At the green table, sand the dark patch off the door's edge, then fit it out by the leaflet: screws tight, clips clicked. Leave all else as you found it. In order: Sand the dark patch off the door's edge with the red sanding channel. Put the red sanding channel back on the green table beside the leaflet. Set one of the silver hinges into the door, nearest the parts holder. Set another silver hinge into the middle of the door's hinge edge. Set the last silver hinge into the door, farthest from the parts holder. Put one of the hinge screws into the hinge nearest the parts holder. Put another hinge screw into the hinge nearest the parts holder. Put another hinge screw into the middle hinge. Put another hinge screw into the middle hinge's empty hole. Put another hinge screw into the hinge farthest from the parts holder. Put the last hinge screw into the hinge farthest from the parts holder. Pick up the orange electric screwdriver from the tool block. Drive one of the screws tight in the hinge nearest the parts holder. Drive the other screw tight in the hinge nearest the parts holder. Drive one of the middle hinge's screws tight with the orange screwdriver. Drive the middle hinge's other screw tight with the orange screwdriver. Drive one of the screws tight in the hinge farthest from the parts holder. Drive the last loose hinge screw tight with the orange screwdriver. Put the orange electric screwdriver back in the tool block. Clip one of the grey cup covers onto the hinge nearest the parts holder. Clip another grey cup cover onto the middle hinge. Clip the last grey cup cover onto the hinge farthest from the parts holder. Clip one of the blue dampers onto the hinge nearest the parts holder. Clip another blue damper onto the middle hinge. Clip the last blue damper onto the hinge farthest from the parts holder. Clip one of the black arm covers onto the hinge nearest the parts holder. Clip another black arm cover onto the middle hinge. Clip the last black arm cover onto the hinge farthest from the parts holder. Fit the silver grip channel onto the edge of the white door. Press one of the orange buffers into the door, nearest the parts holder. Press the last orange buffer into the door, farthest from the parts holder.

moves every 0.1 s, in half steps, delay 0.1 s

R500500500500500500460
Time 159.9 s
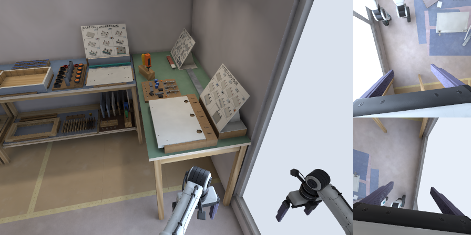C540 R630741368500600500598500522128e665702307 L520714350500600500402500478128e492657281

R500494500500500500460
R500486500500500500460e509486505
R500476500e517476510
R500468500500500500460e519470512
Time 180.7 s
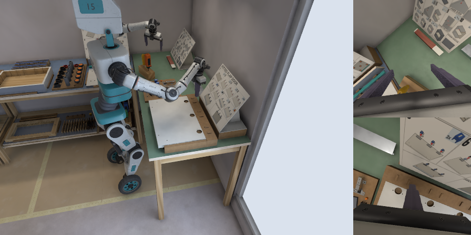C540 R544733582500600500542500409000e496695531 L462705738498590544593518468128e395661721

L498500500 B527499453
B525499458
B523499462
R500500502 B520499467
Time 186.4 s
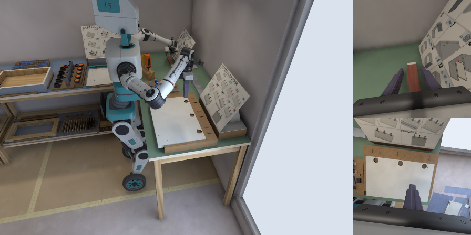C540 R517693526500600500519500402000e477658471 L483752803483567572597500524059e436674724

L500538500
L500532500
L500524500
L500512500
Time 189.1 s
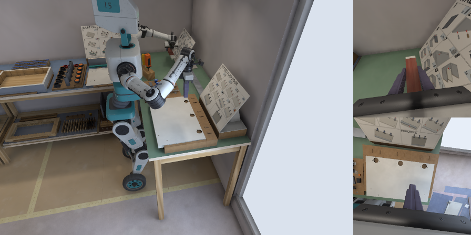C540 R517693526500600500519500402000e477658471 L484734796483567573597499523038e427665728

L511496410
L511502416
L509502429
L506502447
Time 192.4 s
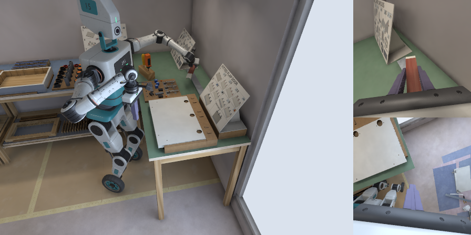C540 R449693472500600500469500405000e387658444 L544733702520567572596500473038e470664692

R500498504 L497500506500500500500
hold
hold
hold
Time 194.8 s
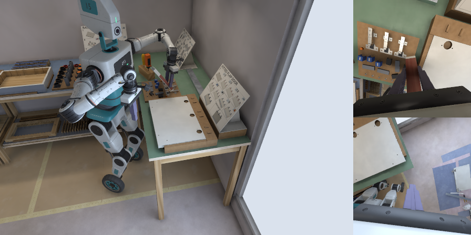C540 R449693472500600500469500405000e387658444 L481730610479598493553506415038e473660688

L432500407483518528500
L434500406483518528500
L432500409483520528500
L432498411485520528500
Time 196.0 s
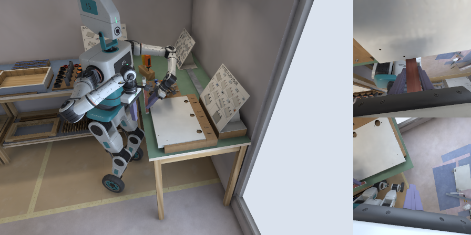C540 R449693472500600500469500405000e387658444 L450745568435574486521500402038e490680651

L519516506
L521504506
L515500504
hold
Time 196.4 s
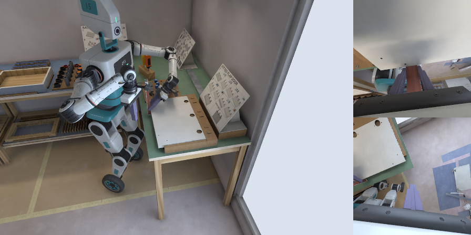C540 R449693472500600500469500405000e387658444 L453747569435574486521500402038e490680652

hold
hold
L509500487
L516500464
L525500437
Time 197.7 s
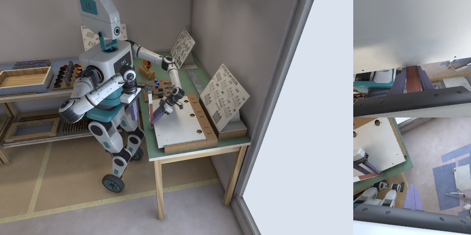C540 R448693472500600500469500405000e387658444 L463747528434573486521500402038e486683608

L512500519
L504500560
L497502589
L494502599
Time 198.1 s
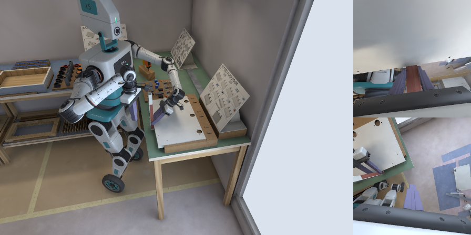C540 R448693472500600500469500405000e387658444 L461747534434574484522499402038e489683620

L495500601
L494500599
L494502599
L496502593
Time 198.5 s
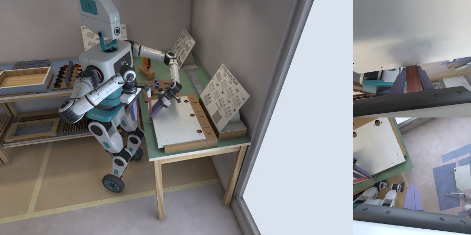C540 R448693472500600500469500405000e387658444 L457747555434573484522498402038e491682641

L499502581
hold
L517500492
L527500449
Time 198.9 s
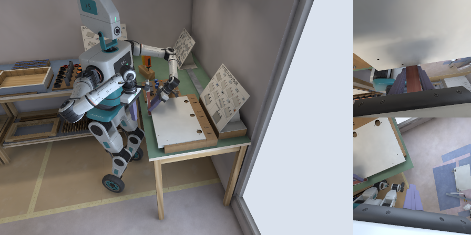C540 R448692472500600500469500405000e387658444 L454747567434573485522499402038e490682648

L534500418
L535500410
L536500408
L536500408
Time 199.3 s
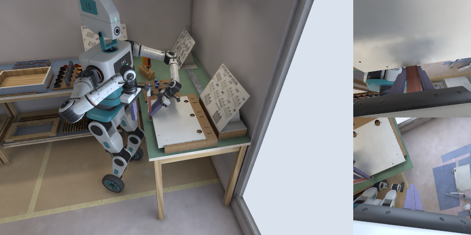C540 R448693472500600500469500405000e387658444 L458747549433573487521501402038e491683628

L536500408
L535500414
L533500428
hold
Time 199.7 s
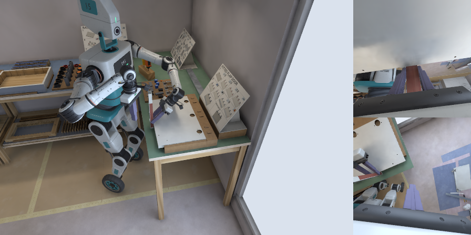C540 R448693472500600500469500405000e387658444 L462747530433573486521501402038e486683608

L512500517
L504500560
L497502589
L494502599
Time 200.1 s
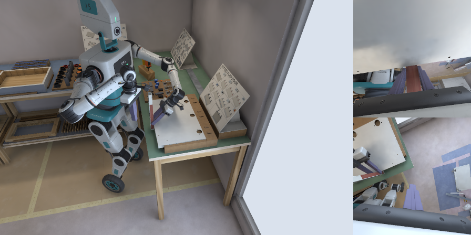C540 R448693472500600500469500405000e387658444 L461747534434574484522499402038e489683620

L495502601
L494500599
L494500599
L496500593
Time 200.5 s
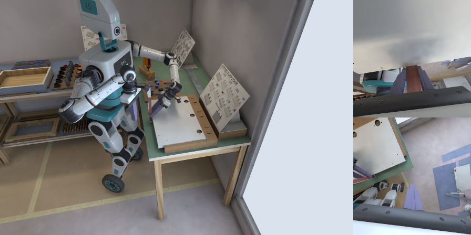C540 R448693472500600500469500405000e387658444 L457747555434573484522499402038e491682641

L499502581
L502502558
L509502529
hold
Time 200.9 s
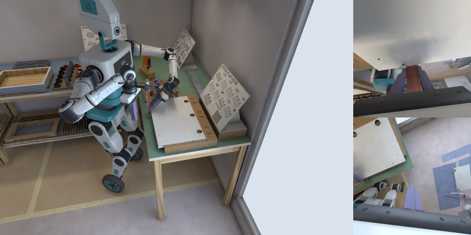C540 R448693472500600500469500405000e387658444 L454747568434573484522499402038e490682652

hold
L517500494
L523500471505502493500
L530500441
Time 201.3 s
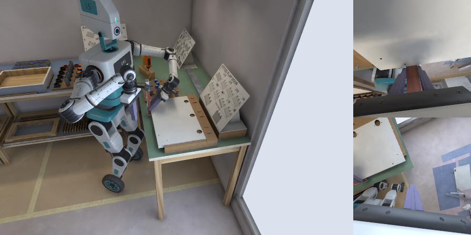C540 R448692472500600500469500405000e387658444 L454747567434573486521501402038e490682648

L536502420
L537502410
L536502408
L538500405499498492500
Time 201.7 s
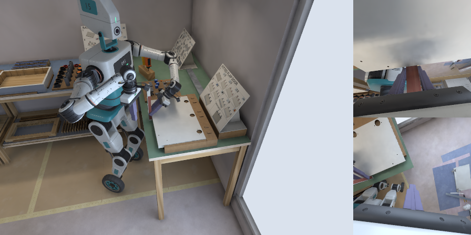C540 R448692472500600500469500405000e387658444 L458748550434574488520502402038e491683628

L538500407
L535500414
L533502428
L524502465
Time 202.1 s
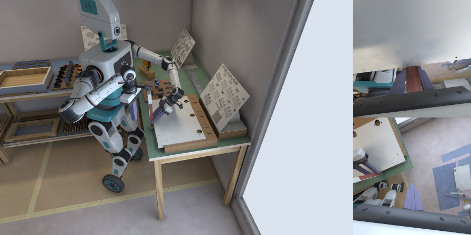C540 R448693472500600500469500405000e387658444 L462748530435575487521502402038e486683608

L512500519
L505500562
L499500589
L496500597
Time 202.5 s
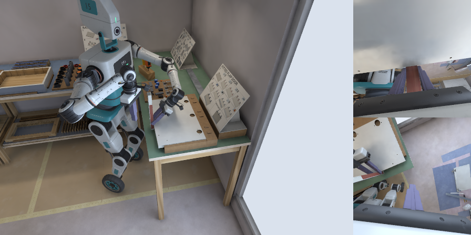C540 R448693472500600500469500405000e387658444 L461747535435575486521500402038e489683619

L497500601
L497500601
L494500599
L496500593
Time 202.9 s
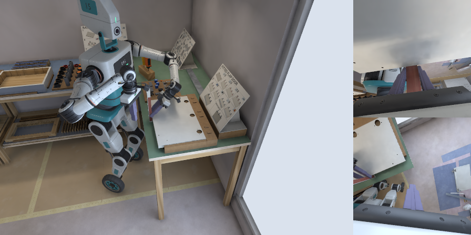C540 R448693472500600500469500405000e387658444 L456747555435575486521500402038e491682641

L499500581
L504500556
L511500529
hold
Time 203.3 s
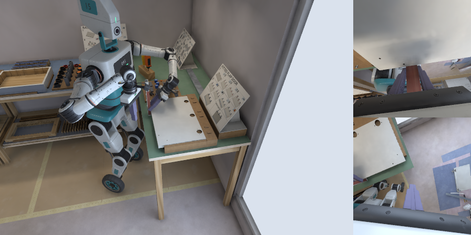C540 R448693472500600500469500405000e387658444 L453747569435575486521500402038e490681652

hold
L515502506504500496500
L517502492
L523502467
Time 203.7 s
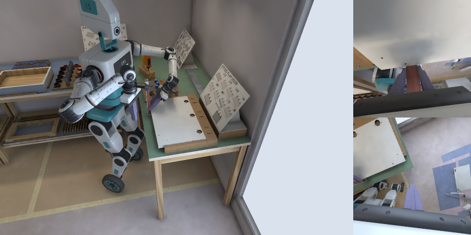C540 R448692472500600500469500405000e387658444 L454747568434574487521502402038e490681650

L529502437
L534502418
L535500410
L536500408
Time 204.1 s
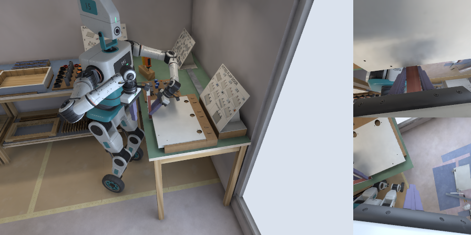C540 R448693472500600500469500405000e387658444 L457748552434574488521502402038e491683633

L534500408
L536500408
L535500414
L533502428
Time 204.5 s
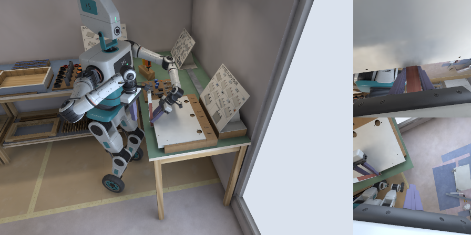C540 R448693472500600500469500405000e387658444 L462748532434574488520502402038e487683612

hold
L512500519
L502500560
L497500587
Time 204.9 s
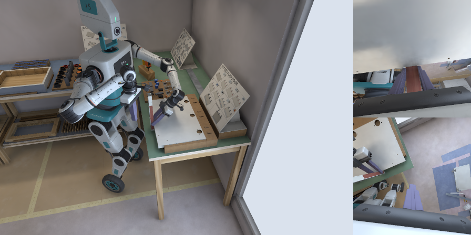C540 R448693472500600500469500405000e387658444 L461748535435575486521500402038e488683614

L496498597
L494500599
L495500601
L495500601
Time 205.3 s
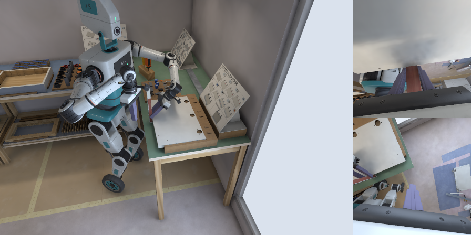C540 R448693472500600500469500405000e387658444 L457747553435575486521500402038e491683636

L496500593
L498500579
hold
L519502490
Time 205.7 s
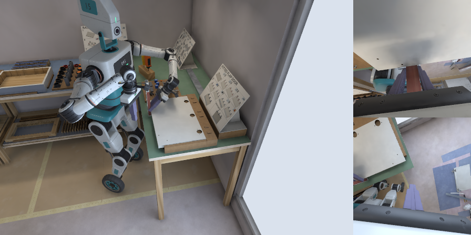C540 R448692472500600500469500405000e387658444 L454747567435574486521500402038e490682650

L527502447
L534500418
L534500408
L536500408
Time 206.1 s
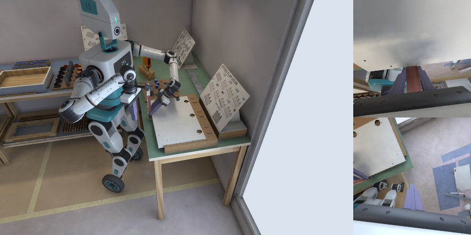C540 R448693472500600500469500405000e387658444 L458748550434574488520502402038e491683633

L534500408
L536500408
L535500416
L533502428
